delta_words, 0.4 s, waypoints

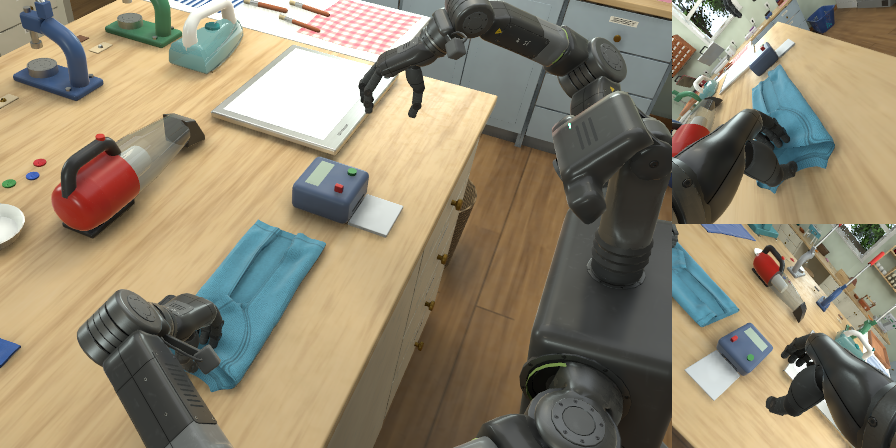R 146 577 994, 0 100 0, -99 0 13, 65, tips 15 7 124, 21 87 126, 4 87 125, -12 88 122, -28 90 109. L -145 751 549, 4 100 9, -38 10 -92, 31, tips 15 -23 124, 21 -69 125, 4 -70 125, -12 -71 122, -27 -72 109. Camera 1649, 5 66 75, 100 -7 0

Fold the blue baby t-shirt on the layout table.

R right 0t500500500i500500500m500500500r500500500l500500500 L down 5 open 1t500500500i500500500m501500500r500500500
